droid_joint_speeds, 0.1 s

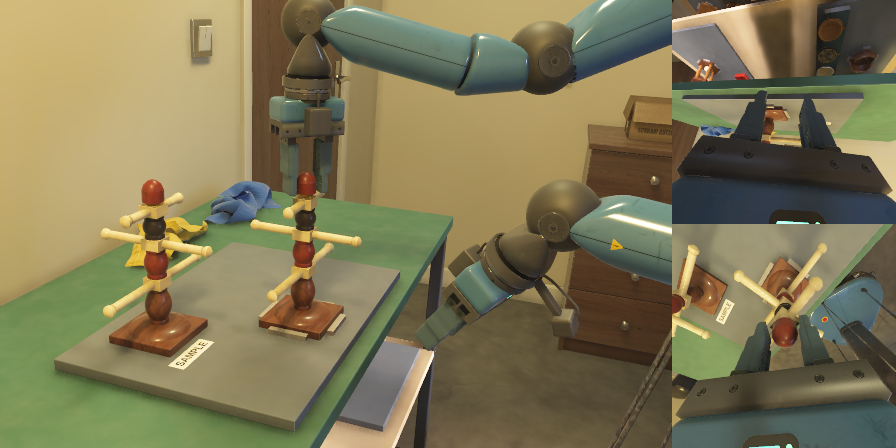R joints -42 58 45 0 -103 -115, 560 215 235, 0 0 -100, -39 -92 0, 37. L joints 8 -43 137 6 -59 -10, 311 230 102, 59 0 -81, 0 100 0, 42. Torso joints 721. Base. Camera -50 875 480, 61 -73 -32, -76 -65 4

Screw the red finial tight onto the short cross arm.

[0.00, -0.01, 0.02, 0.00, -0.02, -2.01, 0.60, 0.00, 0.00, 0.00, 0.00, 0.00, 0.00, 0.55, 0.000, 0.000, 0.000, 0.00]
